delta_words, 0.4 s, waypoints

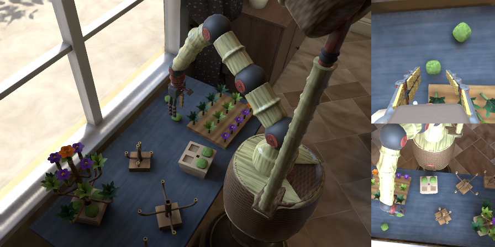R -13 1301 1253, 0 100 -1, 54 1 84, 74. Base. Camera 1390, 2 75 66, 100 -3 0

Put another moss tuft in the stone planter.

R right 2 down 56 tipaway 0 B500500500
